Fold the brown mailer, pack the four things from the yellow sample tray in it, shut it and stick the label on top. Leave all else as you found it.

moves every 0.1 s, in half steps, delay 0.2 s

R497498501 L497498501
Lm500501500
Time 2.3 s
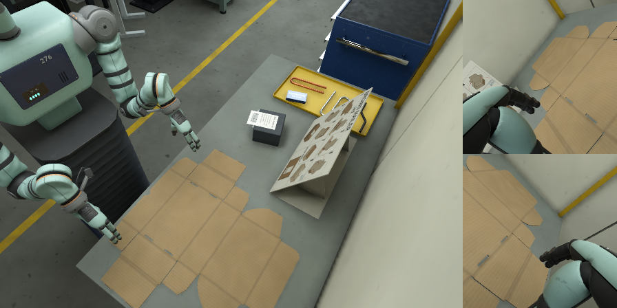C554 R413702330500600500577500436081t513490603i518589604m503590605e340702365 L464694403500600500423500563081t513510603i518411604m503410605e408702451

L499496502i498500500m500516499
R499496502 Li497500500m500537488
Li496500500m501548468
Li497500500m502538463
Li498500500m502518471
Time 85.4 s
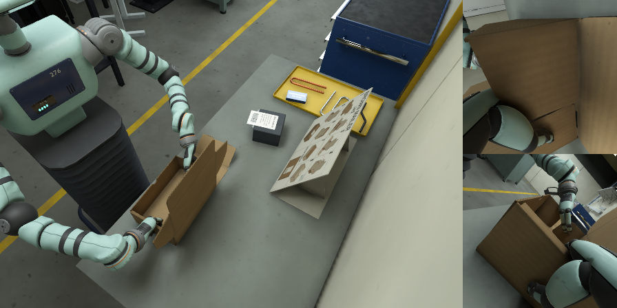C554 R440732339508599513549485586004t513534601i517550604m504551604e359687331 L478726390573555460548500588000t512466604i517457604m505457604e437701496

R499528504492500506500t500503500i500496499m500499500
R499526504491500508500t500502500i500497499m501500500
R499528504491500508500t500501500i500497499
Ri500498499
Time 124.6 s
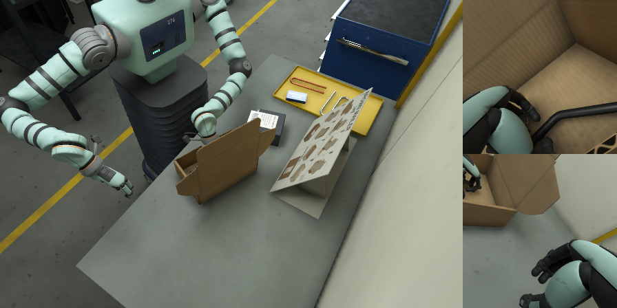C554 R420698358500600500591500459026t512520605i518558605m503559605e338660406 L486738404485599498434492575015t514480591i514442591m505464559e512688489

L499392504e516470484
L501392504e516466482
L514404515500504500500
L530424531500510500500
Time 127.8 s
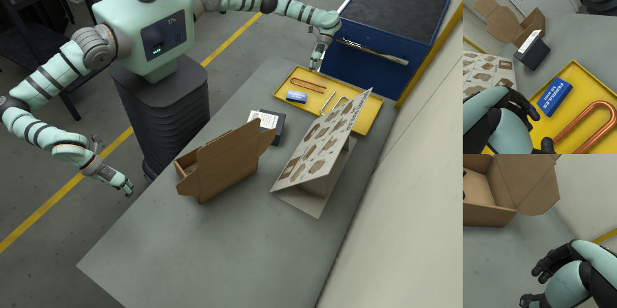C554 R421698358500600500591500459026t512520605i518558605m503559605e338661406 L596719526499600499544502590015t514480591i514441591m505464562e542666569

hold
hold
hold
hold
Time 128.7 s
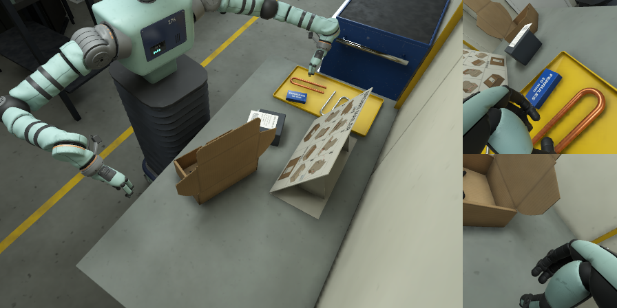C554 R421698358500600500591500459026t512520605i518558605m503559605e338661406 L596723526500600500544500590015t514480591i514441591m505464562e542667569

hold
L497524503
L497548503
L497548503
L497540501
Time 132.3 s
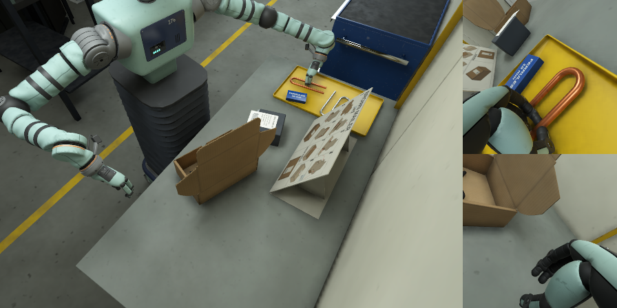C554 R421698358500600500591500459026t512520605i518558605m503559605e338661406 L596738527500600500544500590000t515468589i515450590m505464557e542674562

L498490499
L497478501m500500498
L499466502
L498456499
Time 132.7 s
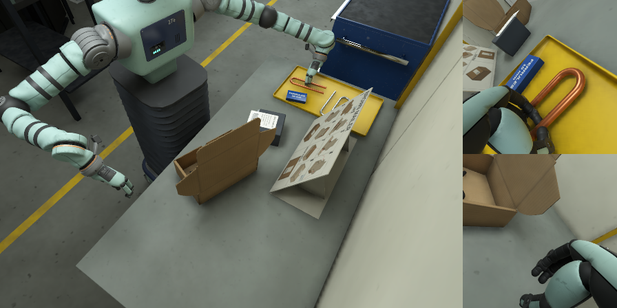C554 R421698358500600500591500459026t512520605i518558605m503559605e338661406 L596737527500600500544500590000t515467590i516451591m505464555e542673563

L490442491m500499499
L480432479500496500500
L459444451500490500500
L441462424499486502500
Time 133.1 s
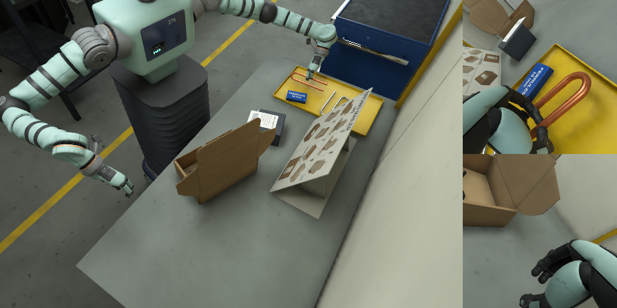C554 R421698358499600500591500459026t512520605i518558605m503559605e338661406 L595727525500600500544499590000t514467589i516450591m505463554e541669570

L431472410501482503500
L427474404499482502500
L425474403499482502500
L427474404499482502500
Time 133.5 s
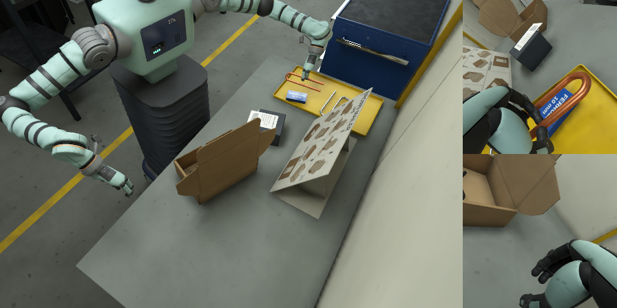C554 R421698358499600500591500459026t512520605i518558605m503559605e338661406 L582719509500600502534498594000t514467589i516450591m505463553e539667576

L427476402500482500500
L427476402500480500500
L429474403499476502500
L432474400500472500500
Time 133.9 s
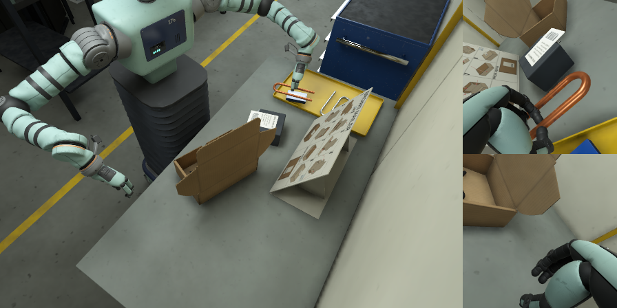C554 R421698358499600500591500459026t512520605i518558605m503559605e338661406 L565714485500600504518496598000t514467589i516450592m505463553e541667571

L435476396500466500500
L438478395500462500500t503492496i501510494m500499499
L435482396500464500500e512528401
L430486401500470500500e504530394
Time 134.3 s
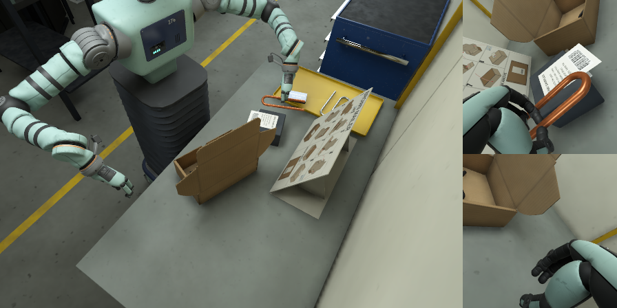C554 R421698358499600500591501459026t512520605i518558605m503559605e338660406 L551710463498600506494494600000t514467589i516450592m505462553e546670556

L422488405501478498500e496526391
L417490407501484498500
L416492411500486500500
L418494412500486500500
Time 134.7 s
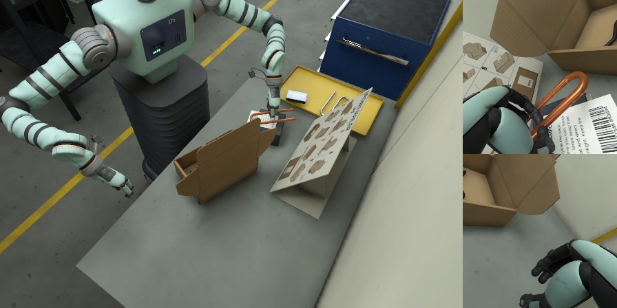C554 R421698358499600500591501459026t512520605i518558605m503559605e338660406 L534708441498600507476493597000t516467590i516451591m505462553e545675532

L418492412498486499500
L417492413498488499500
L417494413500488500500
L418494412500486500500
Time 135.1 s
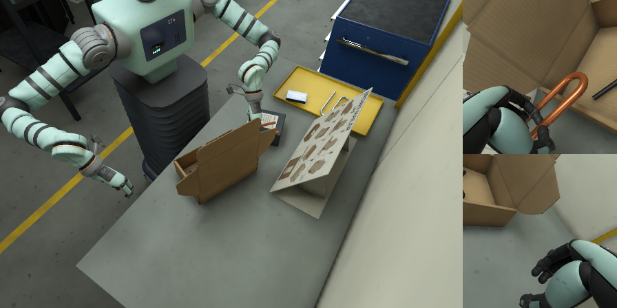C554 R420698358499600500591501459026t512520605i518558605m503559605e338660406 L516708421497600507466492594000t516467590i516451591m505462553e538676508

L418492412498486499500
L420498417498488499500
L435516434498490499500
L455540458498494499500
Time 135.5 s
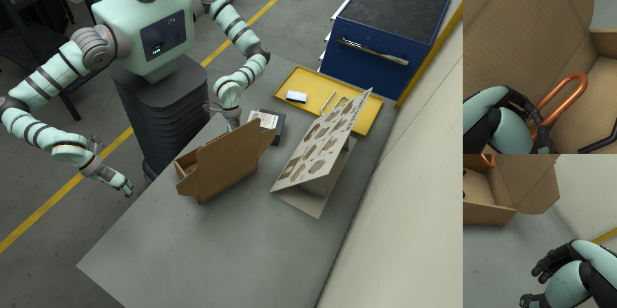C554 R420698358499600500591500459026t512520605i518558605m503559605e338660406 L500707404496600508458491590000t516467590i516451591m505462553e523674486

L479564480
L497584497498500499500
L503588503
L501584504
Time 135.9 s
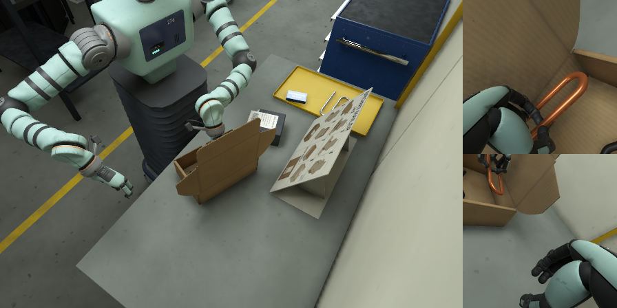C554 R420698358500600500591500459026t512520605i518558605m503559605e338660406 L492718395496600508454491588000t516467590i516451591m505462552e514677482

L501570504
L501554504t501492496i501510493
L503528503
L503508503
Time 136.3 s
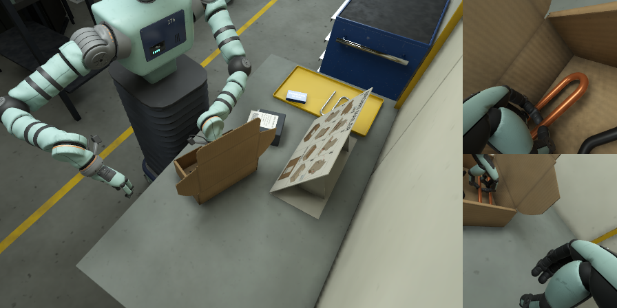C554 R420698358500600500591500459026t512520605i518558605m503559605e338660406 L492736396496600508454491589000t516467590i516451591m505462553e510682483

hold
hold
hold
hold
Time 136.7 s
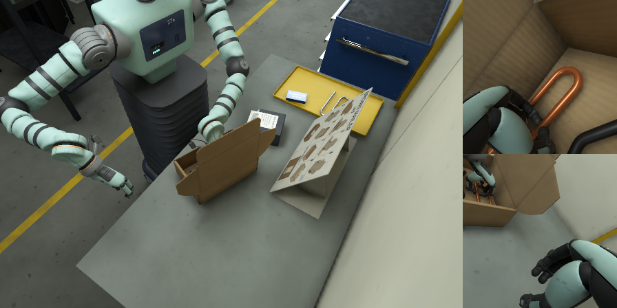C554 R420698358500600500591500459026t512520605i518558605m503559605e338660406 L492738396496600507454492589000t516468590i515451590m505462552e509682483

L501496504
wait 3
Lt500495498i501505497
Lt499500500i500501500
Lt500501500i500499500
